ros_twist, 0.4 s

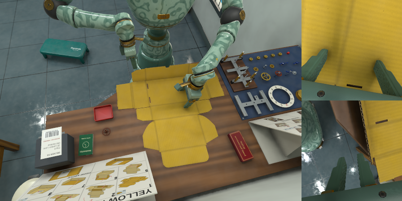R 326 -164 65, 22 14 -97, 97 3 23, 21. L 512 62 16, 0 -16 -99, -100 -2 0, 84. Base. Camera 867 -164 757, -43 7 -90, 12 99 2

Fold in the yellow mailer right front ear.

right_twist: {linear: {x: 0.052, y: 0.011, z: -0.028}, angular: {x: 0.00, y: 0.00, z: 0.01}}
right_gripper: {position: 0.037}
left_twist: {linear: {x: 0.000, y: 0.000, z: 0.000}, angular: {x: 0.00, y: 0.00, z: 0.00}}
left_gripper: {position: 0.085}
cmd_vel: {linear: {x: 0.000, y: 0.000}, angular: {z: 0.000}}
